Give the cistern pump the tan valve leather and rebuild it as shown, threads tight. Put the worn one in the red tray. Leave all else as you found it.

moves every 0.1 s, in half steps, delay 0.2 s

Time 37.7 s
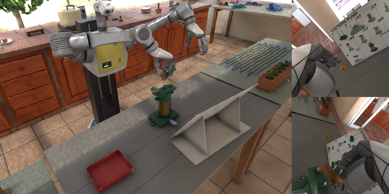C535 R520621469500600500600500497017t516532634i525566635m507565635r489547560e407576460 L569614532500600500436500577104t509510633i525388635m506387635r489387631e559580640

R492550402500530502500t499516495
R491562406500530502500t499516495e507530487
R491568412500528502500t499516495e509530489
R491570412500528502500t499516495
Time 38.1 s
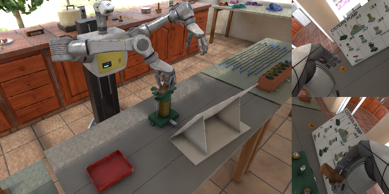C535 R519629450498600502597503478017t516532634i525566635m507565635r489547560e406581457 L569614532500600500436500577104t509510633i525388635m506387635r489387631e559580640

R493572412500528502500t499515495
R493572412500528502500t499515495
R493572414500526502500t499516495i499492498
R493572414500526502500t498516495
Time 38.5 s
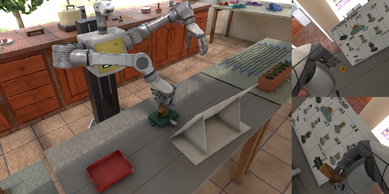C535 R518644432496600504591505459017t516532634i525566635m507565635r489547560e408587455 L569614532500600500436500577104t509510633i525388635m506387635r489387631e559580640

R494574416500526502500t498516496e536546499
R494576420500526502500t498515495
R495586432500522500500t498516495
R496596446500518500500t498516495
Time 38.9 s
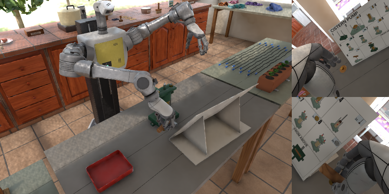C535 R517659414495600506582508443017t516532634i525566635m507565635r489547560e413597454 L569614532500600500436500577104t509510633i525388635m506387635r489387631e559580640

R495598456498514500500t498515495
R495592466498512500500t498515495e533560508
R497572482t498515495
R498546494t498515495
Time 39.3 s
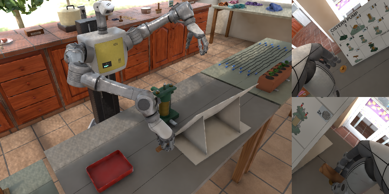C535 R516679403495600508574509433017t516532634i525566635m507565635r489547560e419609454 L569614532500600500436500577104t509510633i525388635m506387635r489387631e559580640

R498522502t498515496
Rt498515496
Rt498515496
Rt498516495
